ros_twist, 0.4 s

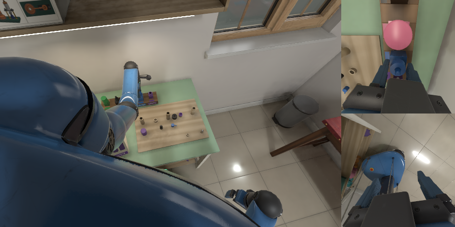R 230 -235 131, 0 0 -100, -8 -100 0, 94. L 523 541 101, 0 0 -100, 85 53 0, 44. Base. Head 30 59. Camera 89 34 891, 44 26 -86, 50 -87 0

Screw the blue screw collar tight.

right_twist: {linear: {x: 0.000, y: 0.000, z: 0.000}, angular: {x: 0.00, y: 0.00, z: 0.00}}
right_gripper: {position: 0.094}
left_twist: {linear: {x: -0.001, y: 0.001, z: 0.001}, angular: {x: -0.01, y: 0.00, z: 1.94}}
left_gripper: {position: 0.044}
cmd_vel: {linear: {x: 0.000, y: 0.000}, angular: {z: 0.000}}
head: {pan: 0.00, tilt: 0.00}
